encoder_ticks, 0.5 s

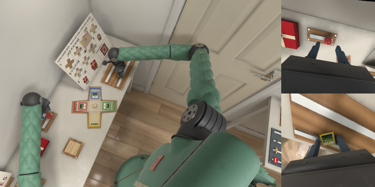R joints 19 65 -41 101 66 -89 -18, 587 -541 825, -22 -4 -97, 69 -71 -13, 55. L joints 50 15 -62 83 49 -97 62, 807 -40 890, 0 0 -100, 14 -99 0, 52. Torso joints 849. Base. Camera 270 60 2076, 9 -39 -92, -87 -48 12
2266,2783,1582,3194,2794,1040,1846,55,2612,2223,1343,2988,2605,949,2759,52,849,0,0,2048

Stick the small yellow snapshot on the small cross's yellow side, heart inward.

2268,2779,1581,3189,2794,1039,1842,40,2613,2222,1343,2983,2605,950,2757,52,849,0,0,2048
